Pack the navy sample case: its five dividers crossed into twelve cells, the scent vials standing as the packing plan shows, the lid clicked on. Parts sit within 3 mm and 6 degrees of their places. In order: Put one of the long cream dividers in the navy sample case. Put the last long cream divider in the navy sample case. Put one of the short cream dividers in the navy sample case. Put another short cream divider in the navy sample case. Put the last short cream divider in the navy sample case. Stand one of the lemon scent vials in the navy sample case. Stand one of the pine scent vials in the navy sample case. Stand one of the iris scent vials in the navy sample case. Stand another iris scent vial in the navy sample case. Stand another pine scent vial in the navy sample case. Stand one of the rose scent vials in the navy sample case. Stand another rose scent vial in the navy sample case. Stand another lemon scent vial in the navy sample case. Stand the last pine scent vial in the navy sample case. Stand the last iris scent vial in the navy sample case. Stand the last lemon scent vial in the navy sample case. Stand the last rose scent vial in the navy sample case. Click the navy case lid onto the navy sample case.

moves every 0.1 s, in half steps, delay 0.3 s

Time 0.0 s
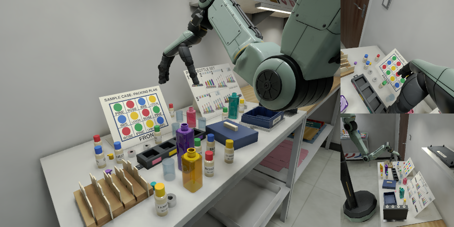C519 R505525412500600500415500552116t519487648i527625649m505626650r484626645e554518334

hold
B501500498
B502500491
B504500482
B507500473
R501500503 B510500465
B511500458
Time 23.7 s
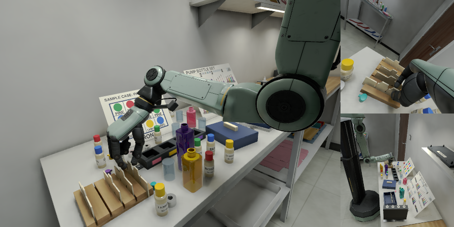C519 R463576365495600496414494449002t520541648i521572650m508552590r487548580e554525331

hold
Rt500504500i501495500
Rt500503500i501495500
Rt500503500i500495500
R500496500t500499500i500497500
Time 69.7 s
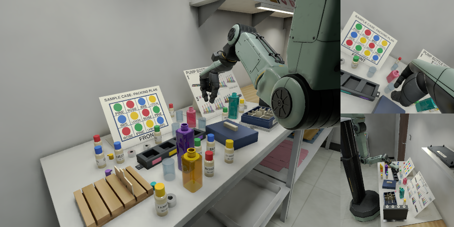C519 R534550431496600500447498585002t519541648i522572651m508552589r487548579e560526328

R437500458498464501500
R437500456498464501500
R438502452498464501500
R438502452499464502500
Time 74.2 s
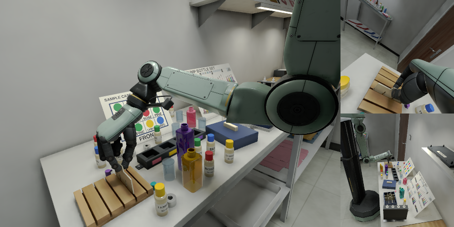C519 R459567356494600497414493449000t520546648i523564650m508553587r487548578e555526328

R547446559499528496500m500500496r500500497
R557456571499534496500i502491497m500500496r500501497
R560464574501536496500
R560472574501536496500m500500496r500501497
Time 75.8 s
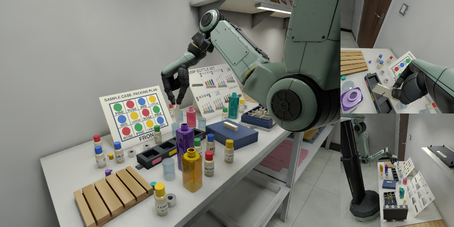C519 R507540408497600498410498543000t520546648i523563650m508554576r487551567e559526328

R566498545503536497500
R567500543501538498500
R566500541501538498500
R566500539503536497500
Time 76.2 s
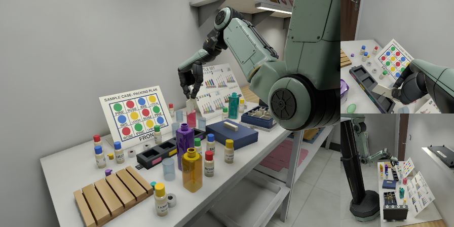C519 R520539417497600500423498564000t520546648i523563650m508554576r487551567e559526328

R567502536503536497500
R567502536503538497500
R567502534501538498500
R565502535501538498500
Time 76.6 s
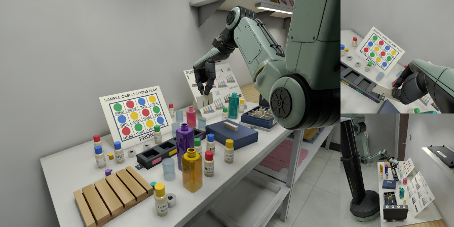C519 R535539426498600501444498583000t520546648i523563650m508554576r487551567e560526329

R565504535503538497500
R567504534503536497500
R566504533503536497500t503509498
R567504534503538497500
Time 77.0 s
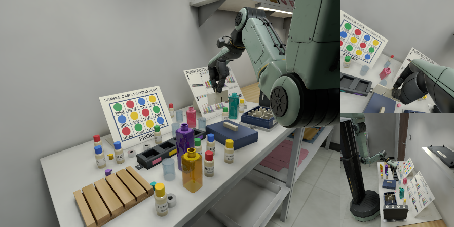C519 R549540434499600502470497595000t520546648i523563650m508554576r487551567e560526330

R567504534503538497500
R567502534503536495500
R564504533501536496500
R564504533501538498500
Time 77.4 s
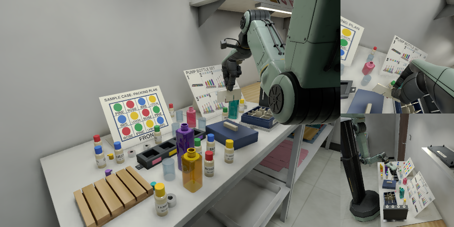C519 R566540442501600504501496600000t520546649i523563650m508554576r487551567e561525334

R567504534501538498500
R567506534501536496500
R567506534501536496500
R565506535503538495500
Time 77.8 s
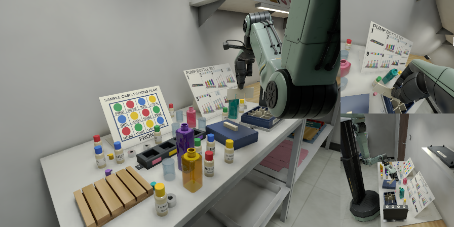C519 R580541449503600504529495596000t520547649i523563650m508554576r487551567e562524341

R564506533501538496500
R564508533501536496500
R567512534501536496500
R567518534501538496500
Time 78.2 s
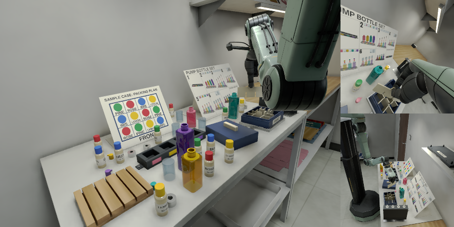C519 R593542456506600503551494586000t520547649i523563650m508554576r487551567e565523350

R567524534501538496500
R559534530501532496500
R547544526499526496500
R532550516499518498500
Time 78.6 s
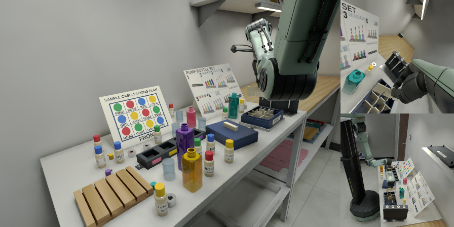C519 R610546464509600501575493565000t520547649i523563650m508554576r487551567e568519361

R513550509501508498500
R502540501
R498520499
hold
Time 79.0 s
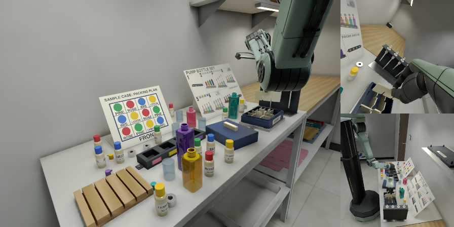C519 R617556468510600499584492554000t520547649i523563650m508554576r487551567e569517365

hold
hold
R499500498499502498500
R498500499501504496500
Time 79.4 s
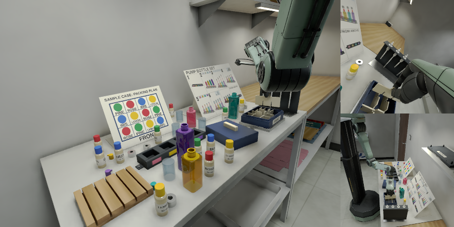C519 R617558468510599500584491554000t520547649i523563650m508554576r487551567e569517365

R498506499500504494500
R498512499501504496500
R499518498
R500520500
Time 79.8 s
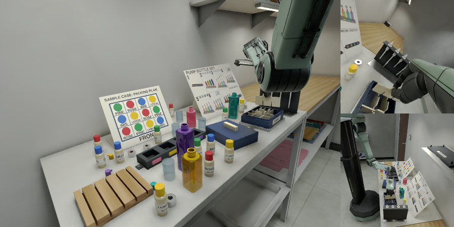C519 R617559467513599499584489552000t520547649i523563650m508554576r487551567e568517364

R501518502
R501510502500502500500
R501506502500504500500
R500506500
